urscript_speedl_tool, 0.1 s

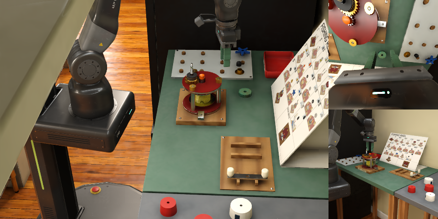R 164 909 1548, 0 100 -1, -10 1 99, 40. Base. Camera 1041, -2 58 81, 100 4 0

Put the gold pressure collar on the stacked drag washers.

speedl(in_tool([-0.115, 0.166, 0.116, -0.01, -0.01, -0.25]), a=5)
rq_move(163)
set_base([0.000, 0.000, 0.00])
